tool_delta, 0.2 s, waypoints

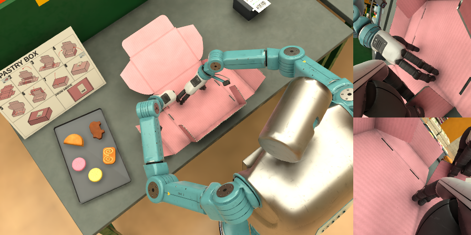R -30 1513 775, -9 99 11, -85 -2 -53, 96, tips 15 -13 122, 22 106 124, 5 109 125. L -147 1447 718, -29 88 37, -80 -1 -61, 0, tips 15 -38 124, 17 -50 125, 6 -45 63. Base. Camera 1527, -6 91 40, 100 6 0

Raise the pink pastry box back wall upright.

R502497514501501500495t500507501i499499500m498496502 L516496493501498501500t504471485i507529483m500500500 B500500500
